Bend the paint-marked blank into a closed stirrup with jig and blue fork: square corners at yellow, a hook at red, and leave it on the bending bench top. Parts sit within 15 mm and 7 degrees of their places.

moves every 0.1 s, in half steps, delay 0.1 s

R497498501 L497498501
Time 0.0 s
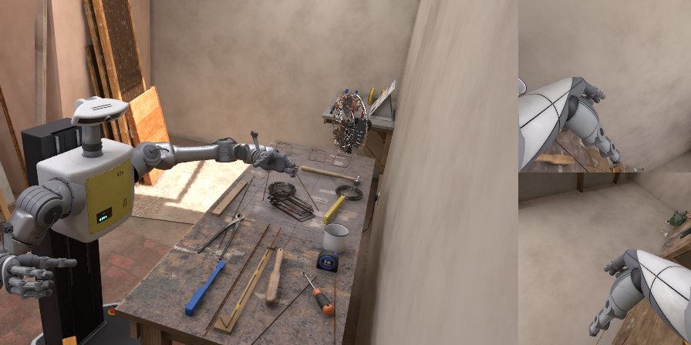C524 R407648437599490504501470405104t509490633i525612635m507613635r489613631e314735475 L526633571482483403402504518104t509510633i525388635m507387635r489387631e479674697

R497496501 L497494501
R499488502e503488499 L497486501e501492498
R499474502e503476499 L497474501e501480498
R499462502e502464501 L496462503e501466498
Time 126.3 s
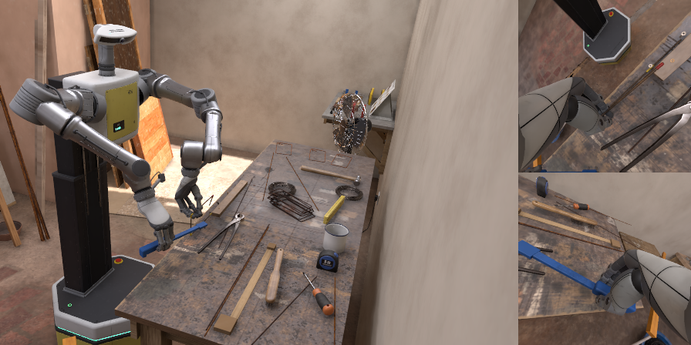C524 R443690531502600509570505429018t516534633i525568637m507569638r489570631e353586538 L462695588552576461572437472000t518455633i526444636m507447634r489445631e454615678

Rt508520493 L451514519e500492496
Rt508520493 L452518517i499503499m500501500r500501500e495498493
Rt508520493 L455526516i499503499m499500500
Rt508520493 L457532516m499500500
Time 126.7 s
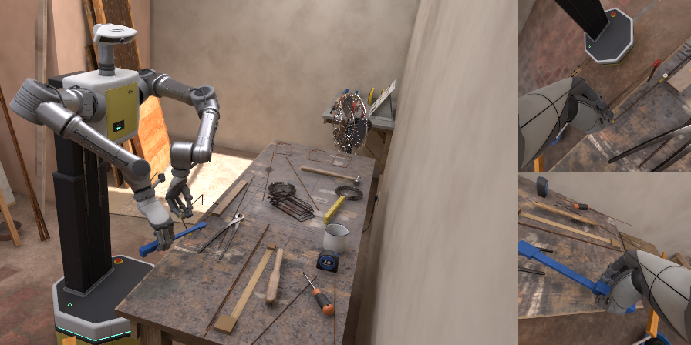C524 R443689531502600509570505429018t516534633i525568637m507569638r489570631e354586538 L453697591552576461572436472000t518454634i526444636m507447635r489445631e455613679

Rt508520493 L462536516m500500499
Rt508520493 L467538514m501500500
Rt508520493 L473544512
Rt508520493 L478546511
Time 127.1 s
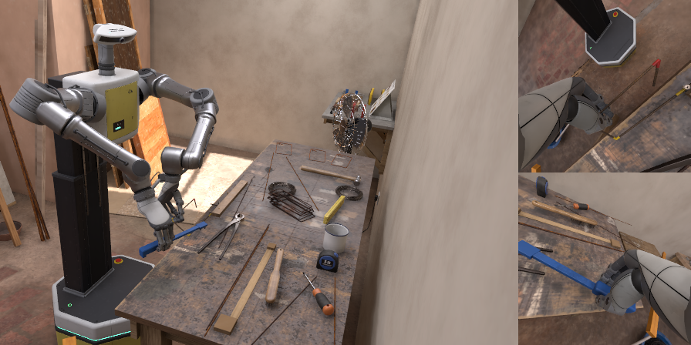C524 R443690531502600509570505429018t516534633i525568637m507569638r489570631e354586538 L445705594552576461572437472000t518454634i526444636m506446635r489446631e454616678

Rt508520493 L483544507
Rt508520493 L490538506e492544493
Rt508520493 L495532504e496546503
Rt508520493 L498526504e496542503
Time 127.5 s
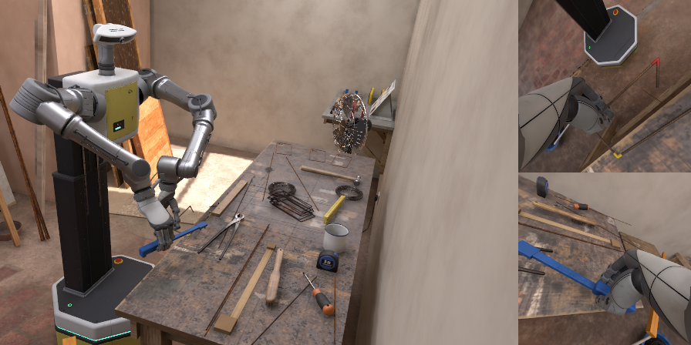C524 R443690531502600509570505429018t516534633i525568637m507569638r489570631e354586538 L442715594552576461572437472000t518454634i526444636m507446635r489446631e453622677

Rt508520493 L498516504e496532503
Rt508520493 L499508502e496524500
Rt508520493 Le497516501
Rt508520493
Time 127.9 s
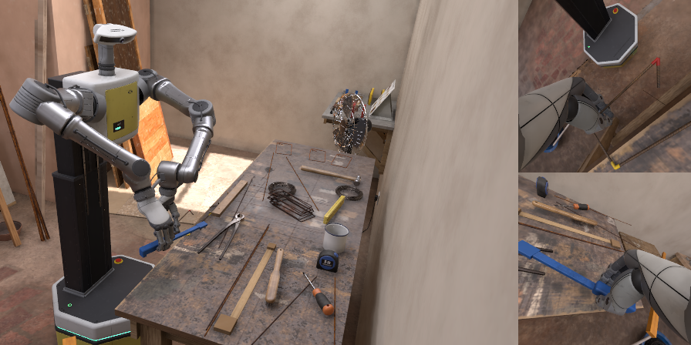C524 R443689531502600509570505429018t516534633i525568637m507569638r489570631e354586538 L442719595551576461572437472000t518454634i526444636m507446635r489446631e452628677

Rt508520493 L498498504i499502499
Rt508520493
Rt508520493 Lt500499499r500499500
Rt508520493 Lt499505500i500496501m500494501r500493500
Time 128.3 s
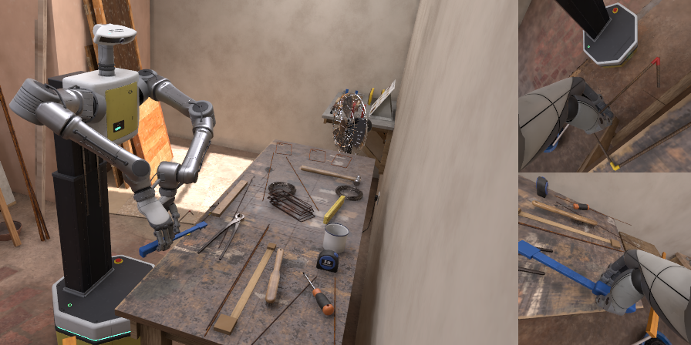C524 R443690531502600509570505429018t516534633i525568637m507569638r489570631e354586538 L442719595552576461572437472000t518454634i525444636m507446635r489446631e452629678

Rt508520493 Lt497516501i502485501m500485501r500485501
Rt508520493 Lt496521500i501481500m500481501r500482500
Rt508520493 Lt497517500i500482500m500487499r500488499
Rt508520493 Li499491499m500490499r500490499
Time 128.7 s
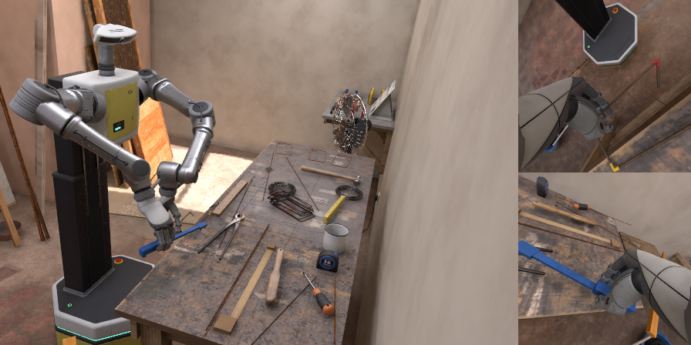C524 R443690531502600509570505429018t516534633i525568637m507569638r489570631e354586538 L442719595552576461572437472021t515468634i526431636m507432636r489432632e452629678

Rt508520493
Rt508520493 Lt500500501i499500499
Rt508520493 L498496504t500499500
Rt508520493 L497494505
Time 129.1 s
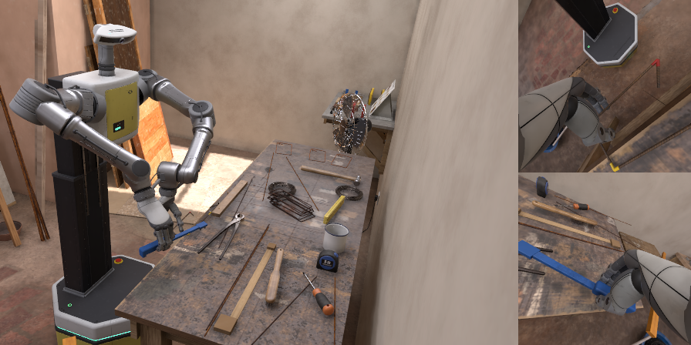C524 R443690531502600509570505429018t516534633i525568637m507569638r489570631e354586538 L442719595552576461572437472039t514477635i525422635m507422635r489422631e452629678

Rt508520493 L493490508e501510503
Rt508520493 L487482511e506512510
Rt508520493 L482474517
Rt508520493 L479462523
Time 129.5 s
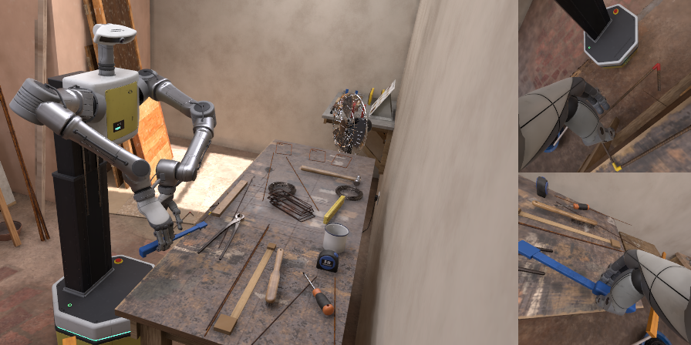C524 R443690531502600509570505429018t516534633i525568637m507569638r489570631e354586538 L440717596551576461572437472038t514476634i525422635m507422635r489422631e453629679

Rt508520493 L480452528
Rt508520493 L485440540
Rt508520493 L498434554500504500500
Rt508520493 L515434572498514499500
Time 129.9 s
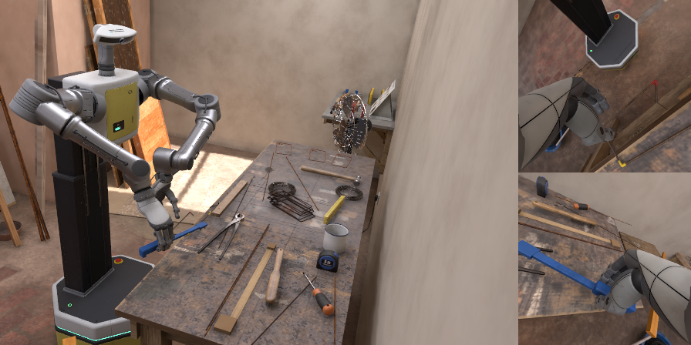C524 R443690531502600509570505429018t516534633i525568637m507569638r489570631e354586538 L437707602552576461572437472038t514476634i525422635m507422635r489422631e457622682

Rt508520493 L532444592495526497500
Rt508520493 L545462609491540495500
R500496509500498500500t508520493 L552480617489552494500
R506500522500494500500t508520493 L556492624489562494500
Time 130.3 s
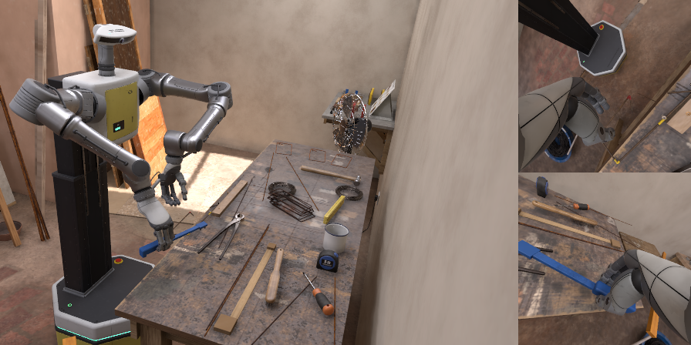C524 R443690531502600509570505429018t516534633i525568637m507569638r489570631e354586538 L443697620544572446563433461038t514476634i525422635m507422635r489422631e468612701

R516506541500486500500t508520493 L557498625488566493500
R529514568498476499500t508520493 L559500626488566493500
R539520592498468499500t508520493 L562500625488566493500
R545526609500464500500t508520493e577510513 L560498624488566493500e492506666
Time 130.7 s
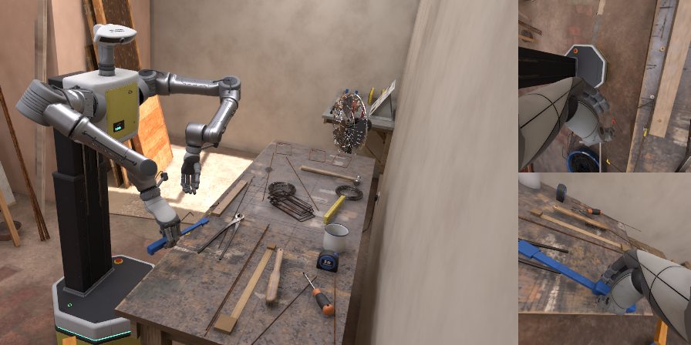C524 R447692541501600509578505438018t516534633i525568637m507569638r489570631e358587538 L454696644517565426537426444038t514476634i525422635m507422635r489422631e476612734

R548528613500462500500t508520493e584510516 L559498621486566492500
R547526610500462500500t508520493e584516518 L559498618486566492500
R541522597500466500500t508520493e575516520 L558498616486564492500
R531516574501476498500t508520493e558514518 L553498608486562492500
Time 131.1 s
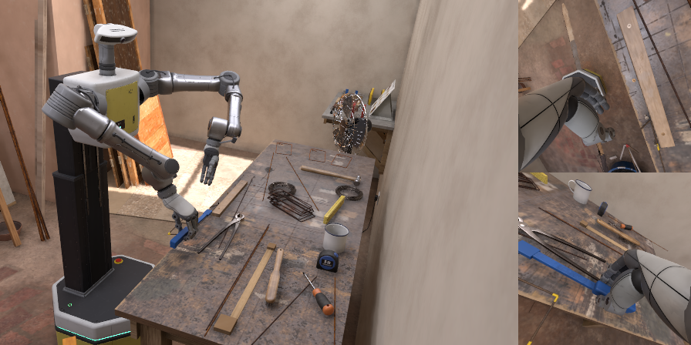C524 R457698563498600508592505461018t516534633i525568637m507569638r489570631e373589541 L465695668484558420506419441038t514476634i525422635m507422635r489422631e472613768

R517508548501484498500t508520493 L548498597488556493500
R507502524t508520493 L536496572489542494500
Rt508520493 L523498546493528496500
Rt508520493 L509498521496514498500
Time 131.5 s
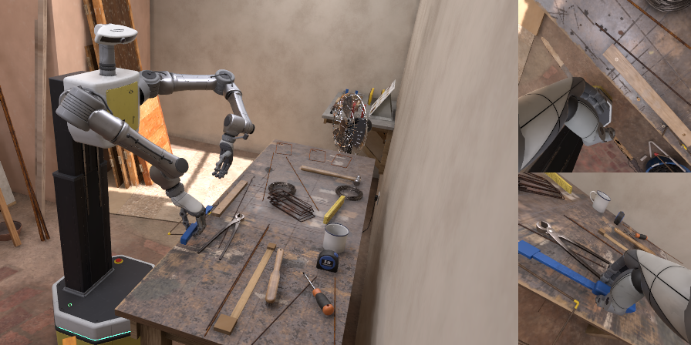C524 R461700572497600508595505470018t516534633i525568637m507569638r489570631e381591543 L473695686459553425483415449038t514476634i525422635m507422635r489422631e464616787

Rt508520493 L502498505
Rt508520493
Rt508520493
Rt508520493
Rt508520493
R496496500t508520493 L498498499
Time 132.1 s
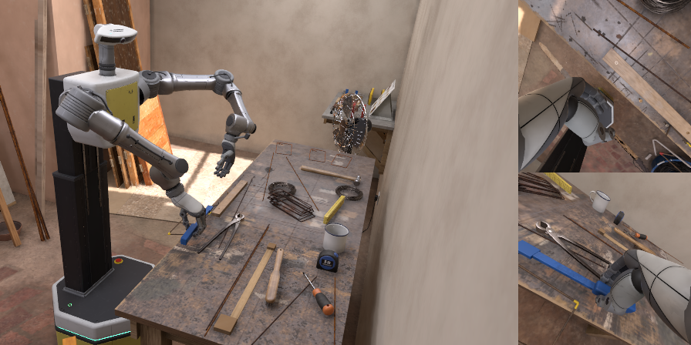C524 R461700572497600508595505470018t516534633i525568637m507569638r489570631e381591543 L474695688457552427481415451038t514476634i525422635m507422635r489422631e463616789

R496496498t508520493 L496500498
Rt508520493
Rt508520493
Rt508520493
Rt508520493
R495498504t508520493
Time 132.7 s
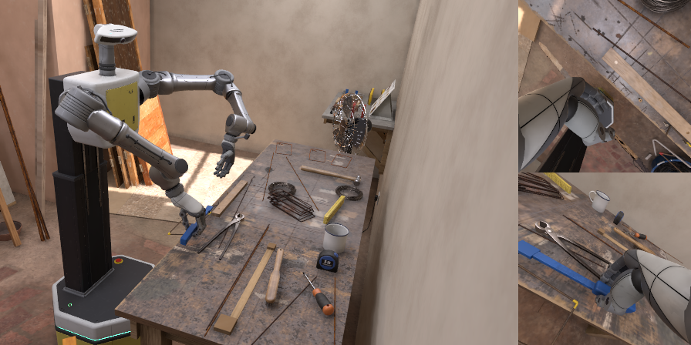C524 R461700571497600508595505470018t516534633i525568637m507569638r489570631e380591543 L474695687457552427481415451038t514476634i525422635m507422635r489422631e463616788

R492502507500502500500t508520493
R487508511500504500500t508520493
R482512516497506501500t508520493
R479514518497508501500t508520493
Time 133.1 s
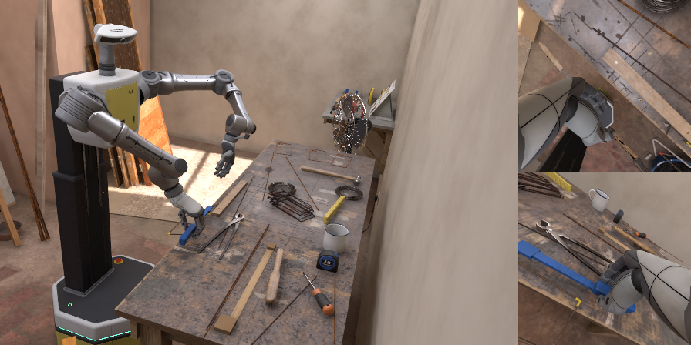C524 R459702573497600508595505468018t516534633i525568637m507569638r489570631e380592543 L474695687457552427481415451038t514476634i525422635m507422635r489422631e463616788

R479514518499508502500t508520493
R482512516500508500500t508520493
R485514515500506500500t508520493
R491512509498504499500t508520493
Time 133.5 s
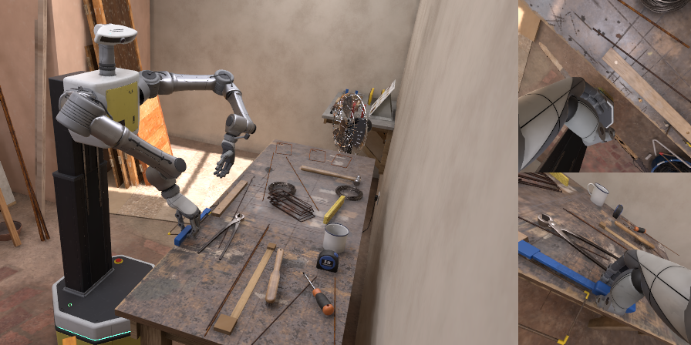C524 R456705576497600507593505462018t516534633i525568637m507569638r489570631e381595542 L474695687457552427481415451038t514476634i525422635m507422635r489422631e463616788

R495512504t508520493
R496512503t508520493
R497512501t508520493
R496510503t508520493
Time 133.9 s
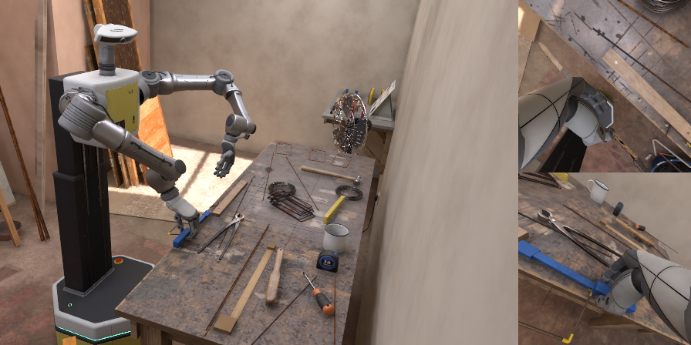C524 R455708576497600507592505461018t516534633i525568637m507569638r489570631e382597542 L474695687457552427481415451038t514476634i525422635m507422635r489422631e463616788

R495508504t508520493
R494504503t508520493
R494502503t508520493
Rt508520493
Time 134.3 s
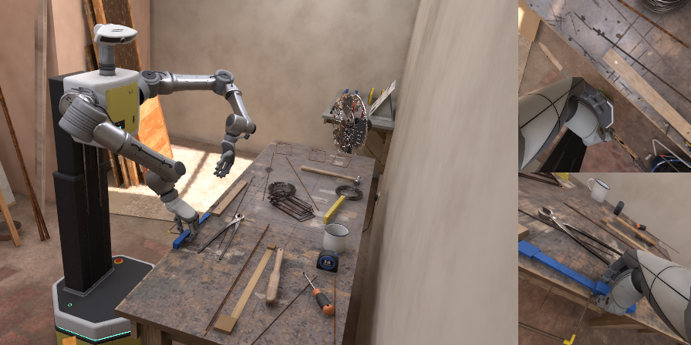C524 R455710577498600507592505461018t516534633i525568637m507569638r489570631e383599542 L474695687457552427481415451038t514476634i525422635m507422635r489422631e463616788

R495502502t508520493
Rt508520493
Rt508520493
R497496501500500500500t508520493
Rt508520493
Rt508520493
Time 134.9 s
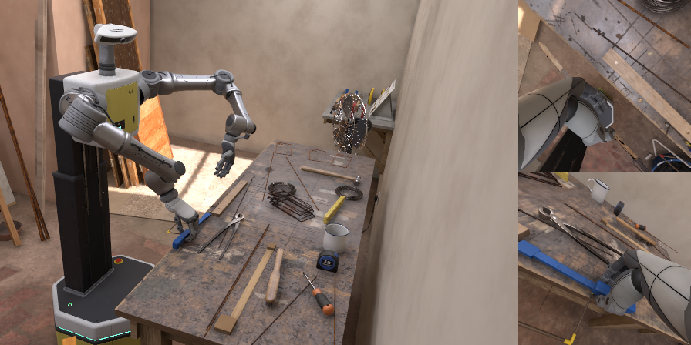C524 R455710577498600506592504461018t516534633i525568637m507569638r489570631e383599542 L474695687457552427481415451038t514476634i525422635m507422635r489422631e463617788

Rt508520493
Rt508520493
R497500501t505511497i499491497m500496499r500498499
R497502501t500501500i500499500m500499500r500499500
R496504498502498501500t500499500i500501500m500501500r500501500
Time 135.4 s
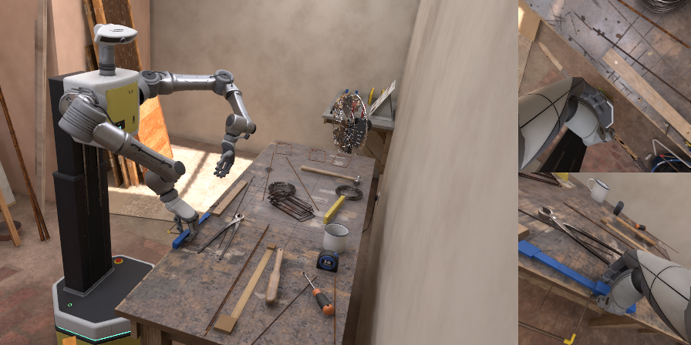C524 R455710577498600506592504461019t516533633i525568637m507569638r489570630e382599542 L474695687457552427481415451038t514476634i525422635m507422635r489422631e463616788

R498506492502496501500
R500506487503496499500t500500499i500501499m500502500r500502500
R501506485503496499500i500502500m500503501r500502500
R500506487503496499500t500498499i500505500m500508501r500505500
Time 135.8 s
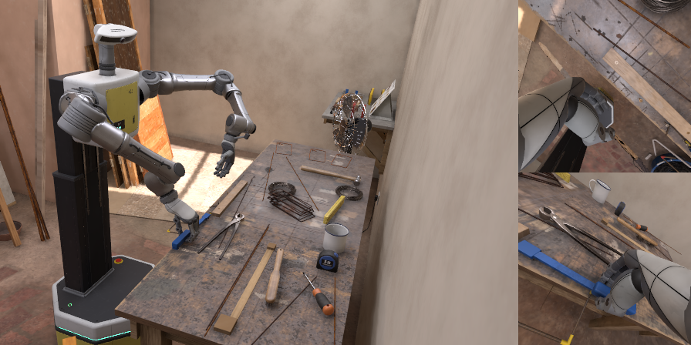C524 R455710575498600507593505464022t515529633i525569636m507568637r489571631e382599542 L474695688457552426481415451038t514476634i525422635m507422635r489422631e463617788

Rt499494500i500508499m499513500r500507500
Rt499493501i500505499m499514500
R496504498t499495501i500502499m499512500r500502501
Rt500499501r500499501
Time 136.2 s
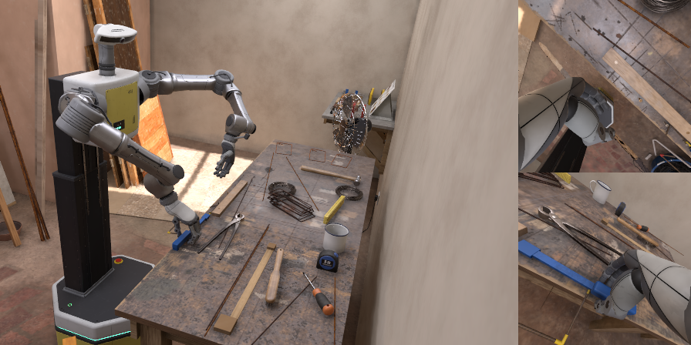C524 R455711574498600508594505465036t514523634i525576636m506575635r489578631e381599542 L474695687457552427481415451038t514476634i525422635m507422635r489422631e463617788

Rt501504501i500496500m500499501r499498500
Rt501506500i500495500r499495500
Rt501506500i500495500m501497501r500495500
Rt501505500i500495500m501496501r500495500
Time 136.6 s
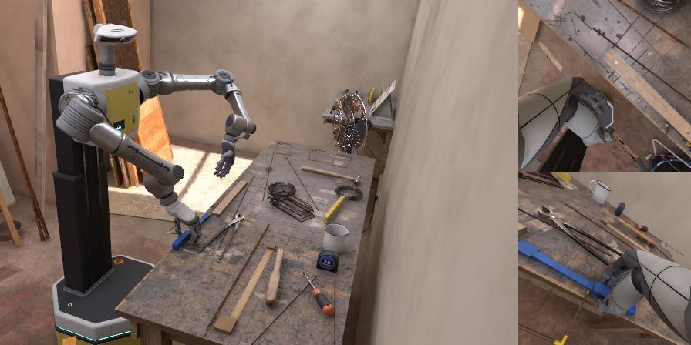C524 R455711574498600508594504465031t515527634i525572635m506576635r488575631e381599542 L474695687457552427481415451038t514476634i525422635m507422635r489422631e463617788

Rt500500499i500495500m500496500r500495500
Rt500499500i500495500m500496501r500495500
Ri500494500m500495500r500495500
Ri500499499r500495500
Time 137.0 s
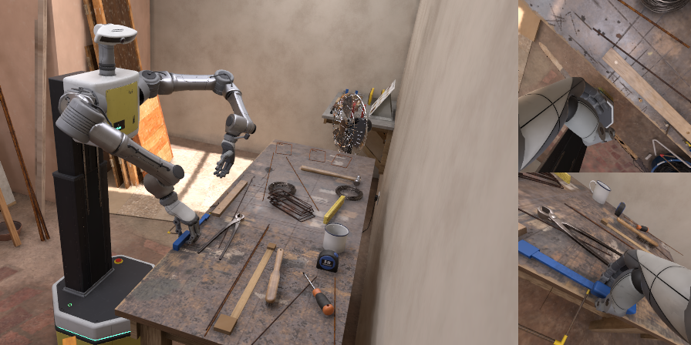C524 R456711574498600508594504465025t515527634i525567636m507572635r489568631e381599542 L474695687457552427481415451038t514476634i525422635m507422635r489422631e463617788

Ri499501499m500495500r500495500
Rm500496501r500495500
Rm500496501r500500499
Ri500501501m500496501
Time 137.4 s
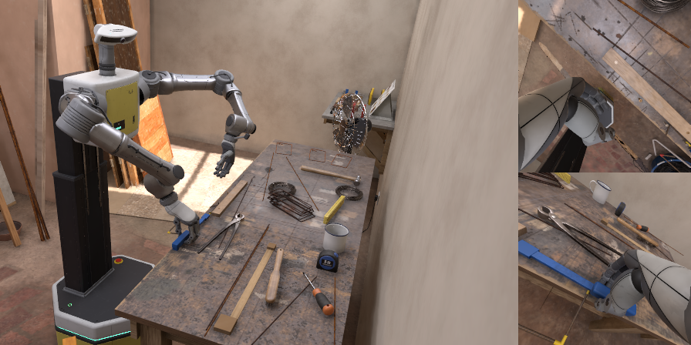C524 R455711574498600508594504465024t515526635i524567635m507566635r488564632e381599542 L474695687457552427481415451038t514476634i525422635m507422635r489422631e463617788

Rm500495500
Rt501509498i500498499m500499499
Rt502524493i499490496m500496497r500499500
Rt504536487i498483493m499492496r500497499
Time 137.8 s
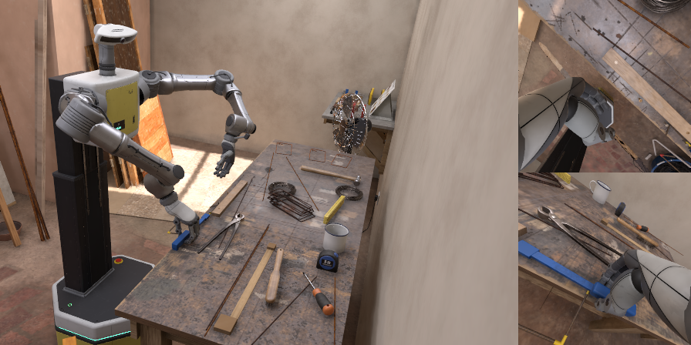C524 R455711574498600508594504465021t515528634i524566635m507565635r489565631e381599542 L474695687457552427481415451038t514476634i525422635m507422635r489422631e463617788

R495502502t504538485i498483493m499488495r500495498
R492502502500504500500t504536485r500494498
R486502504502508501500t504536485i498482493
R477502508502512501500t504536485
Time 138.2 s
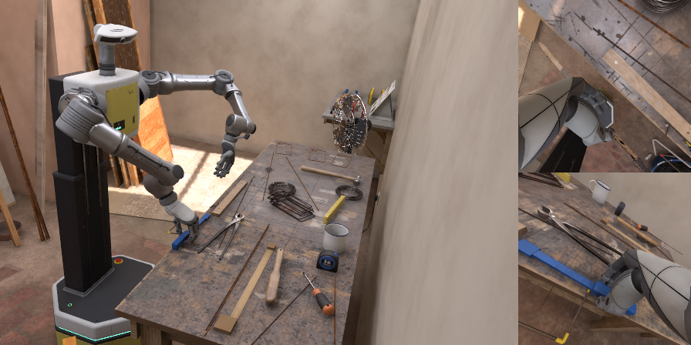C524 R455711574498600508593504464018t515531634i525565634m506565635r488565631e381599541 L474695687457552427481415451038t514476634i525422635m507422635r489422631e463617788

R467502514499518502500t504536485
R460502519499524502500t503536485
R456502522502528501500t503536486
R446504532504530502500t504535485m499486495r500493498
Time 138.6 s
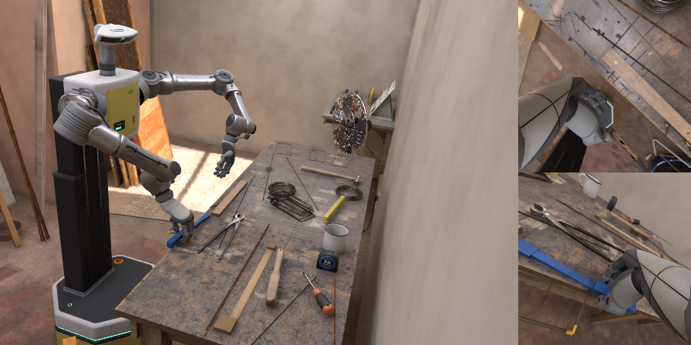C524 R451710576500600508588504452018t516534633i526567635m507569636r488570632e379601541 L474695687457552427481415451038t514476634i525422635m507422635r489422631e463617788

R432508545503534504500t503532485m499483494r500491497
R421510557503540504500t503529486r500489496
R417514564504542505500t503527487i496474490r500487496e541534513
R426510569504542505500t502526488r500488496 L495496504
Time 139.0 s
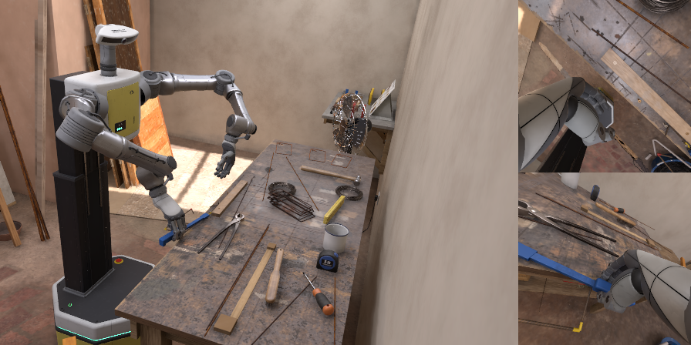C524 R442711581504600507574502433018t517541632i526574637m507577638r489579634e380604540 L474695687457552427481415451038t514476634i525422635m507422635r489422631e463616789

R432510575505542507500t502525488r500488496
R437510577506544506500t502525488r500489496
R444508581504542505500t502525488r500490497
R450506587504542505500t502525488r500491497
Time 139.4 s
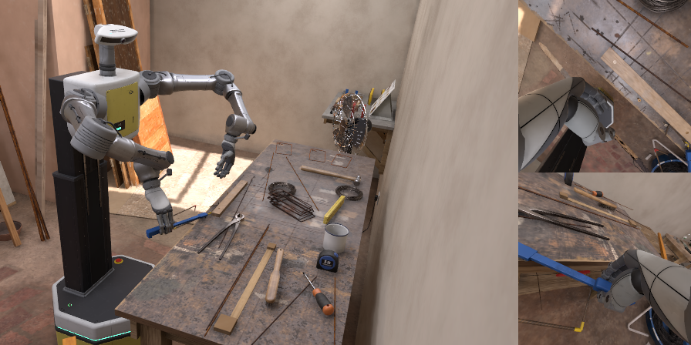C524 R432712591506600506552502414018t517542631i526575637m508578638r489581633e389611544 L474695686457552427481415451038t514476634i525422635m507422635r489422631e463616789

R457506592506542506500t502524488r499491497
R465506593506542506500t502524488r499491497
R472506594504540505500t502523488r500492498e577556564
R480506596505540503500t502523489r500493498e583536577
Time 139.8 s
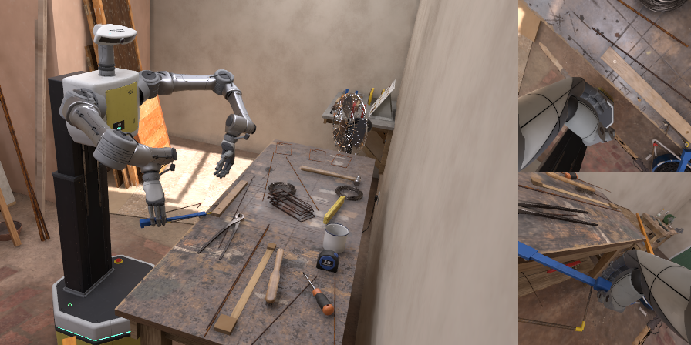C524 R425712604507600505525503403018t518543631i526576637m507579639r489582632e402622552 L474695686457552427481415451038t514476634i525422635m507422635r489422631e463616789

R488502598505540503500t502523489e584518584
R495498597505542503500t502522489e578508590 L499498506
R502500597504542500500t502522489r500493498e574498590
R509500596504542500500t502522489e566490588
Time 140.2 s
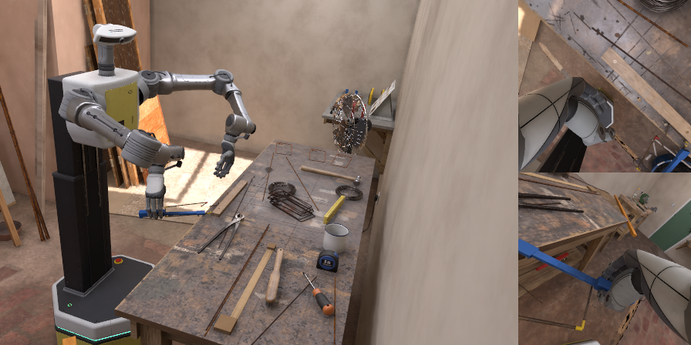C524 R422712619507600503496503400018t518544631i526577637m507579639r489583632e417626568 L474695687457552427481415451038t514476634i525422635m507422635r489422631e463616789

R517500594504540500500t502522489r500494499e557484583
R525500593507540499500t502522489e542496573
R531500590505540498500t502522490e533504561
R536500585505538498500t501521490e528504561
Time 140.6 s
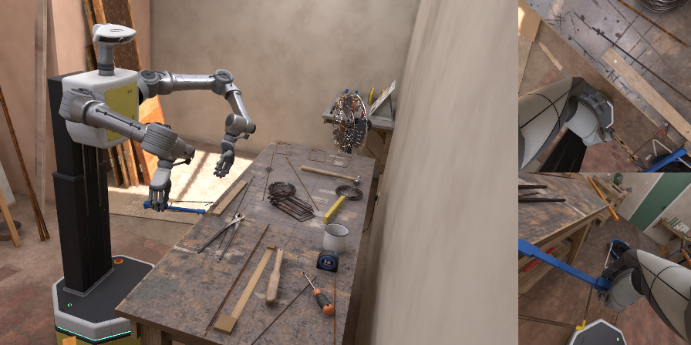C524 R423712633508600501468503405018t518545630i525578637m507580639r489583632e429625584 L473695687457552427481415451038t514476634i525422635m507422635r489422631e463616788

R537500575505534498500t501521490e523498554
R532500558506524497500t501521489m499473490e515496535
R527500542506514497500t501520490r500493498e507502520
Rt501517491r500494498
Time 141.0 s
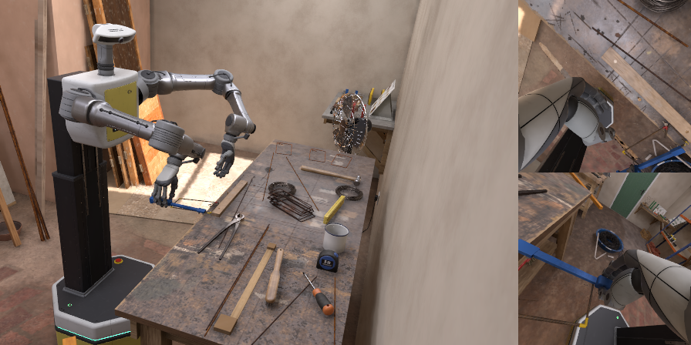C524 R427712642507600499450502414018t519549629i526582637m508585640r489589632e433625594 L474695686457552427481415451038t514476634i525422635m507422635r489422631e463617788

R520498534t500516491r500494499
R520498531505502496500t500515492r500494499
Rt500514492r500495499
Rt500514493i496462489
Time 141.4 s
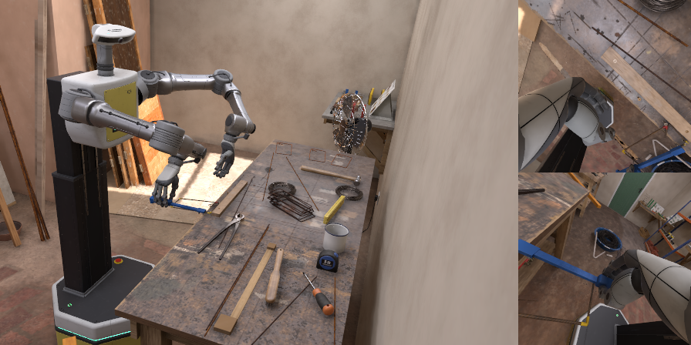C524 R427712642507600498448502414018t519551628i526584637m508587640r489592632e433625595 L473695686457552427481415451038t514476634i525422635m507422635r489422631e463617788

R517498527t500513493r500495499 L500502500t500497500i500502500m500502500r500503500
R514498524506496497500t500513493 L498508487t501495500i500504500m500504500r500504500
R513498518506494497500t500513493 L492516468498502499500m500504500r500504500
R510496515506492497500t500513493r500494500 L487526445i500504500m500504500r500503500
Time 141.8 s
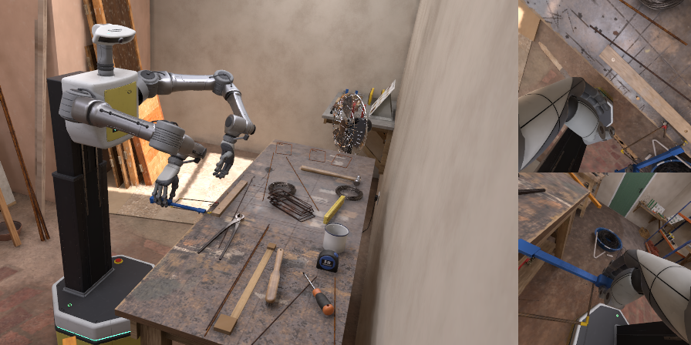C524 R427712642507600499449502414018t519551628i526584637m508587640r489592631e433625595 L473696684457552427481415451031t515472634i525425635m507425635r489425631e464617787

R508496511505492496500t500514492 L482532424t500496499i500502500m500501500
R506496510505494496500t500514492r500494500 L480536412t500501500i500499500r500500501
R508498511504494497500t500515492r500494500 L478534411t500499500i500501500m499500500r500501500
R509498512t500516492r500494499 L478534420t500492498i500505499m500503499e524524413
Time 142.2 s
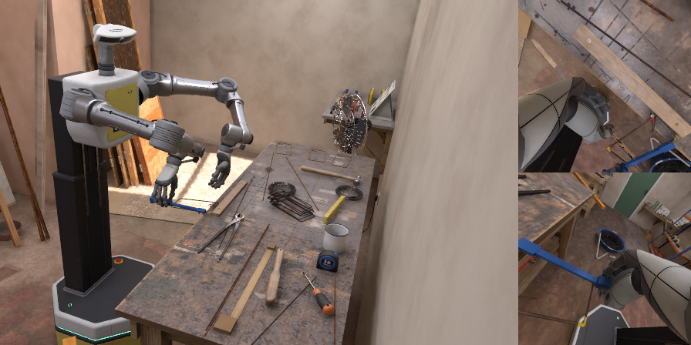C524 R427712642508600500453504412018t519549629i525582637m507584640r489589631e433624594 L470703668456552427480415451027t515470634i525426635m507427635r489427632e470623774

R508498514t501516491r500494499 L477530433t501485496i499509498m500505499r500501500e517522427
Rt501517491 L478528449t499502501i500498501m500499501
Rt501517491r500495500 L482524463500500500500t498508502i500496501m500498501
Rt501518491r500495500 L481522472
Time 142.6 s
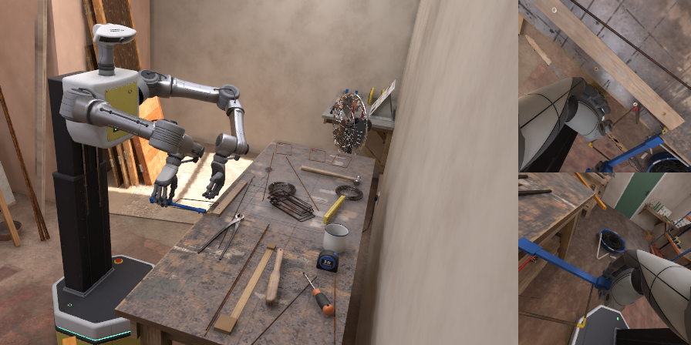C524 R426712641508600500454504411018t519548629i525581637m507583640r489586631e433624593 L465709654456552427480415451019t516464633i524430635m506429635r489428631e474628759

Rt501518491 L480522473
Rt501518491r500494499 L481520476
Rt501518491 L484518480
Rt501518491 L490512485
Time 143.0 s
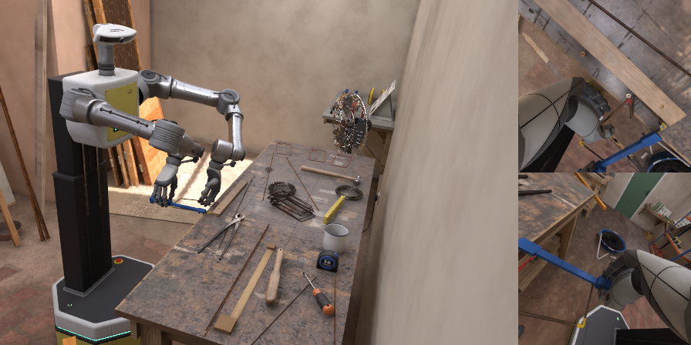C524 R426712641508600500454504411018t518548629i525580637m507583640r489586631e433624593 L461713648456552427480415451026t515470634i524428635m507428635r489428632e474632752

Rt501518491 L495506493
Rt501518491 L497502501
Rt501518491
Rt501518491
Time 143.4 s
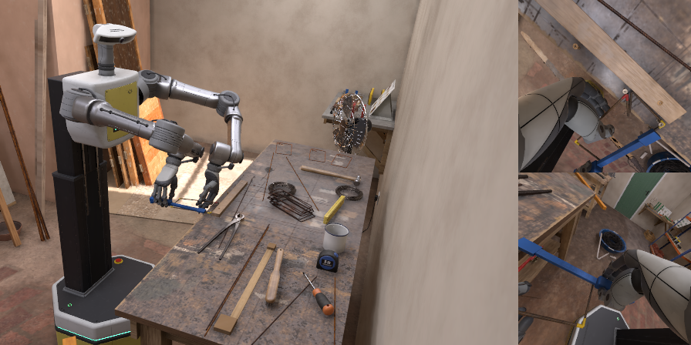C524 R426712641508600500454504411018t518548629i525580637m507583640r489586631e433624593 L460715646456552427480415451026t515470634i524428635m507428635r489428632e474633749

Rt501518491
Rt501518491
Rt501518491
Rt501518491 L502498505
Rt501518491 L503498506
Rt501518491
Rt501518491
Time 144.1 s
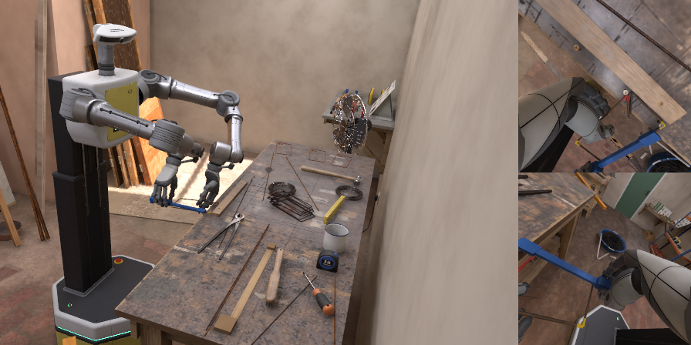C524 R426712641508600500454504411018t518548629i525580637m507583640r489586631e433624593 L461715646456552427480415451026t515470634i524428635m507428635r489428632e474633750

Rt501518491
Rt501518491 Lt500499500m500501500r500502500
Rt501518491 Lt501496500i500503500m500504500r500505500
Rt501518491 Li500504500m500505500r500506500
Rt501518491 Lt501496500m500505500r500506500
Rt501518491 Lt500497500i500504500m500505500r500506500
Rt501518491 Lt500497500i500504500m500505500r500506500
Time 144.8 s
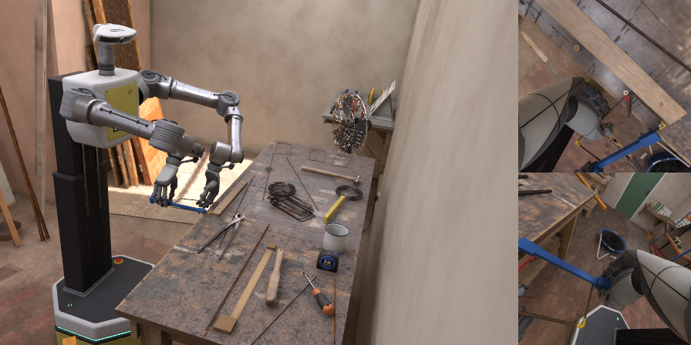C524 R426712641508600500454504411018t518548629i525580637m507583640r489586631e433624593 L461715646456552427480415451018t516466634i524432635m507433635r489434632e474633750

Rt501518491 Lt500497500i500504500m500505500r500506500
Rt501518491 Lt501497500i500504500m500505500r500506500
Rt501518491 Lt501497500i500504500m500505500r500505500
Rt501518491 Lt501497500i500504500m500505500
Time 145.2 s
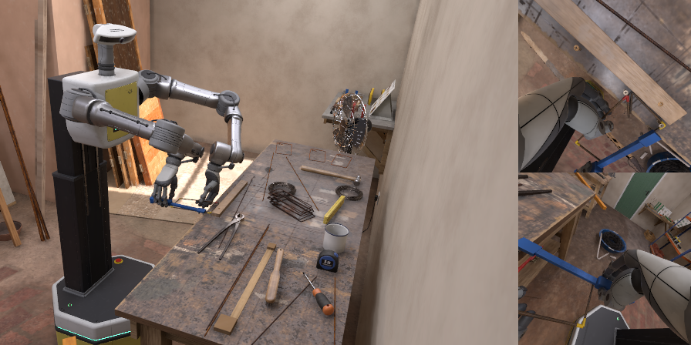C524 R426712641508600500454504411018t518548629i525580637m507583640r489586631e433624593 L461715646456552427480415451009t516463634i524436635m507439635r489442632e474633750

Rt501518491 Lt501497500i500505500m500504500r500501499
Rt501518491 Lt501497501i500505500m500503500
Rt501518491 Lt501497501i500505500
R508496511t501518491 Lt501496500
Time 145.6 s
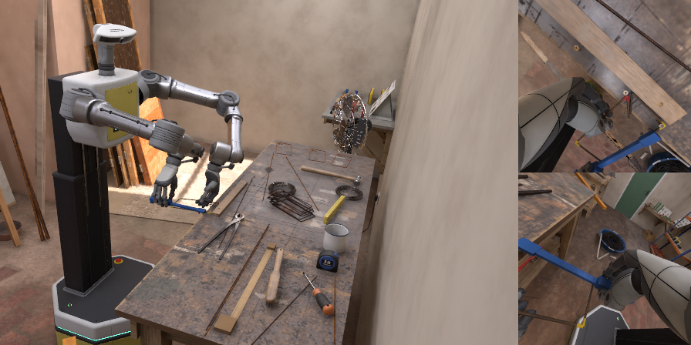C524 R426712641508600500454504411018t518548629i525580637m507583640r489586631e433624593 L461715646456552427480415451000t517459634i525442635m507445636r489442632e474633750

R505496507502496496500t501518491 Lm500501499
R499496497502488496500t501518491 Lt501490497i499505498m500503499r500502499
R492494485503480499500t501519491 Lt502483494i498509496m500504498r500503499
R487492477503478499500t502521490i498469490m499474491r500496500 Lt502483493i498509496m499506498
